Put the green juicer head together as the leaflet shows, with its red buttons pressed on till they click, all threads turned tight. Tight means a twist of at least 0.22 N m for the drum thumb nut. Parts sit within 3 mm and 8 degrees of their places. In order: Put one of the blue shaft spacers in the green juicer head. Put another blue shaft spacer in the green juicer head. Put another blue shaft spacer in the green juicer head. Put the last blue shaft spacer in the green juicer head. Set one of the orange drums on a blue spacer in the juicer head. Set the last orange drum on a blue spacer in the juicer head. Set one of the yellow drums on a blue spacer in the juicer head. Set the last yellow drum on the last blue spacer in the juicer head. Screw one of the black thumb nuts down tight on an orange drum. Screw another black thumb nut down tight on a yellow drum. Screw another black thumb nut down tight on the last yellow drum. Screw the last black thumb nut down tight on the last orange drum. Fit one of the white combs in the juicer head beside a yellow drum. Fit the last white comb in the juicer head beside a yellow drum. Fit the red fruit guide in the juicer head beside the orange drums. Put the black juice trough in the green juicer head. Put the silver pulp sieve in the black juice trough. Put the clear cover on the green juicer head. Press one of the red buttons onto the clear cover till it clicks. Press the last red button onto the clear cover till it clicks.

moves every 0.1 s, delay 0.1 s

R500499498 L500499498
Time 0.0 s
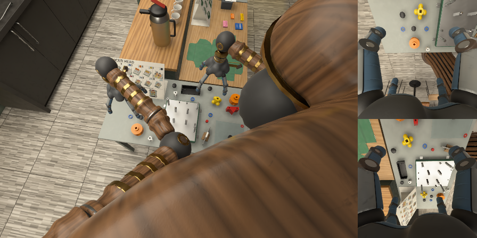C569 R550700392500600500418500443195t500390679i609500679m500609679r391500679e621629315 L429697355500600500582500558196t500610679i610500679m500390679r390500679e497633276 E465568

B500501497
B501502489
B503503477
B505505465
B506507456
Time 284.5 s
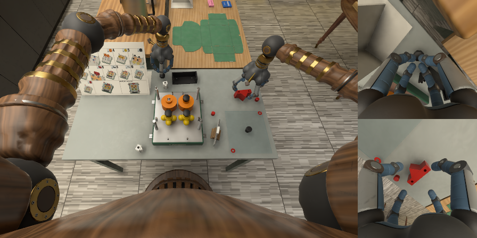C564 R597685390500600500490500599104t500438679i561500679m500562679r438500679e650595302 L473692430490599490500510600014t500516679i517500679m500482679r483500678e430576356 E500564

Lt500498499i497500499m500502499r502500499
Lt500495498i492500497m500507497r508500497
Lt500493496i489500494m500511494r512500494
Lt500491495i486500491m500514492r515500492
Lt500504502i505500502m500497503r496500503
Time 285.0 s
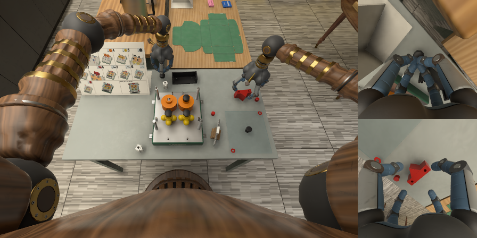C564 R597685390500600500490500599104t500438679i561500679m500562679r438500679e650595302 L473692430490599490500510600004t500511676i510500676m500488676r489500676e430576356 E500564

Lm500496503
L499501498
L499504498500499500500
L499505498
L499504498
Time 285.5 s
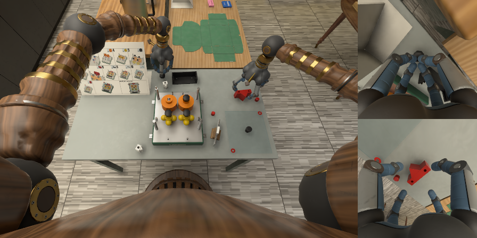C564 R597685390500600500490500599104t500438679i561500679m500562679r438500679e650595302 L473694430490599490499510600012t500516679i516500678m500485679r485500679e431578356 E500564

L499504498
L499505498
L499505498
L499504499
L499504499
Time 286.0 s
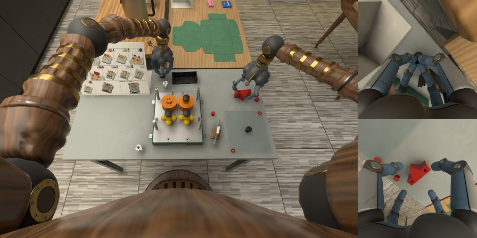C564 R597685390500600500490500599104t500438679i561500679m500562679r438500679e650595302 L473697430490599490499510600012t500516679i516500678m500485679r485500679e432580356 E500564

L499504498
L499499498
Lr497501501
hold
Lr498501501
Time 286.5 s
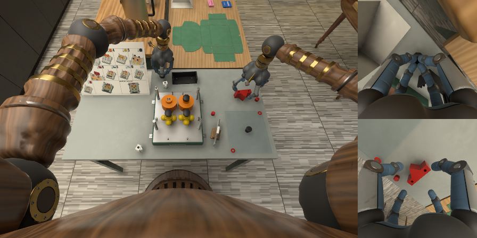C564 R597685390500600500490500599104t500438679i561500679m500562679r438500679e650595302 L473697430490599490499510600012t500516679i516500678m500485679r485500678e432580355 E500564

Lr498501501
hold
Lr498501501
hold
hold
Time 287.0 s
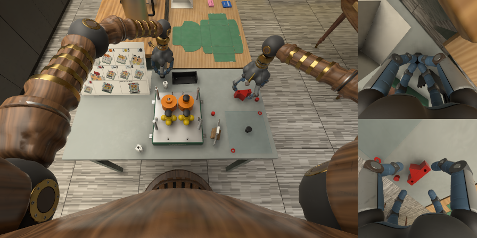C564 R597685390500600500490500599104t500438679i561500679m500562679r438500679e650595302 L473697430490599490499510600012t500516679i516500678m500485679r485500678e432580356 E500564

L500500499
L502500501
L505500502r497501501
L508500502
L510499501r498500501
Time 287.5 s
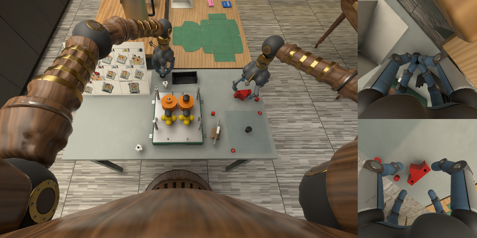C564 R597685390500600500490500599104t500438679i561500679m500562679r438500679e650595302 L475698431490599490499510599012t500516679i516500678m500485679r483501679e436582355 E500564

L508499500r501499500
L507499499
L505498499
L501494499
L499490498
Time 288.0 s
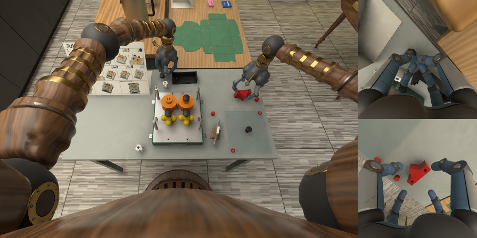C564 R597685390500600500490500599104t500438679i561500679m500562679r438500679e650595302 L479697432490599490499510600012t500516679i516500678m500485679r484500679e439583355 E500564

L499484498r501500500
L499482498
L499488499
hold
hold
